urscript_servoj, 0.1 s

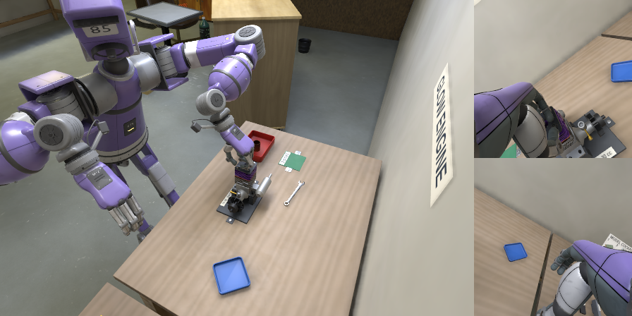R joints 123 80 -77 132 76 -83 53, 428 -273 262, 0 0 -100, 100 -1 0, 69, tips 15 5 125, 21 89 125, 4 89 126, -12 89 122. L joints 133 39 -110 126 58 -78 100, 477 91 160, 0 0 -100, -99 -13 0, 5, tips 18 -33 106, 18 -61 108, 6 -43 74, -10 -40 66. Torso joints 443. Base. Camera 876 -425 796, -46 58 -68, 79 61 -1
servoj([2.1531, 1.3989, -1.3447, 2.3082, 1.3345, -1.4410, 0.9209]) # right
rq_move(72) # right
set_thumb([0.015, 0.005, 0.125]) # right
set_index([0.021, 0.089, 0.125]) # right
set_middle([0.004, 0.089, 0.126]) # right
set_ring([-0.012, 0.089, 0.122]) # right
servoj([2.3127, 0.6766, -1.9271, 2.1942, 1.0209, -1.3670, 1.7475]) # left
rq_move(242) # left
set_thumb([0.018, -0.033, 0.106]) # left
set_index([0.018, -0.061, 0.108]) # left
set_middle([0.006, -0.043, 0.074]) # left
set_ring([-0.010, -0.040, 0.066]) # left
set_torso([0.443])
set_base([0.000, 0.000, 0.0000])

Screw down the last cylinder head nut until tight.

servoj([2.1475, 1.4005, -1.3489, 2.3083, 1.3299, -1.4349, 0.9211]) # right
rq_move(71) # right
set_ring([-0.012, 0.088, 0.122]) # right
servoj([2.2989, 0.4866, -1.9139, 2.0667, 1.1923, -1.6528, 2.2029]) # left
rq_move(243) # left
set_thumb([0.018, -0.032, 0.106]) # left
set_middle([0.006, -0.044, 0.074]) # left
set_ring([-0.010, -0.041, 0.065]) # left
set_torso([0.445])
set_base([0.000, 0.000, 0.0001])
